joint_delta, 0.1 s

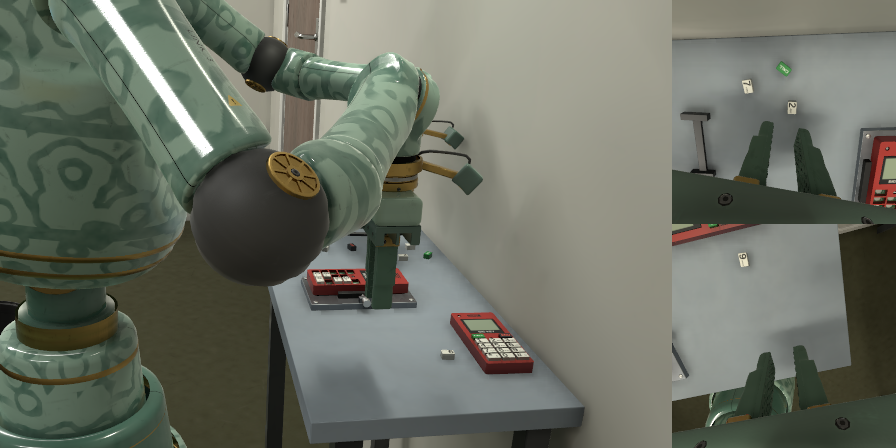R joints 40 46 -53 125 100 -128 108, 358 -208 879, 1 -1 -100, 1 -100 1, 20. L joints 56 30 -66 94 90 -112 78, 476 149 842, 5 0 -100, -25 -97 -2, 22. Torso joints 348. Base. Camera 160 -924 1196, 19 93 -31, 98 -18 6

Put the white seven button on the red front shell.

L500511525437476539577500
